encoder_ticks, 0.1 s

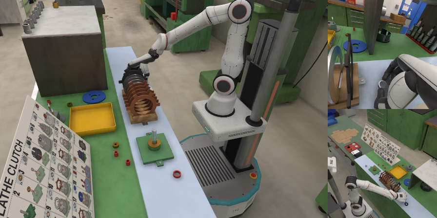R joints 41 -6 131 39 29 -43, 496 -232 833, 18 27 -95, 80 -60 -2, 12, tips 24 43 155, 25 90 157, 9 61 105, -14 57 94, -30 56 85. Torso joints 338. Base. Camera 718 904 1498, -27 -76 -59, -95 31 4
2516,1983,3543,2489,2375,1563,12,24,43,155,25,90,157,9,61,105,-14,57,94,-30,56,85,338,0,0,2048

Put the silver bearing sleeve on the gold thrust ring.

2516,1985,3546,2495,2372,1558,11,24,44,153,25,88,155,9,61,103,-14,57,91,-29,56,82,338,0,0,2048
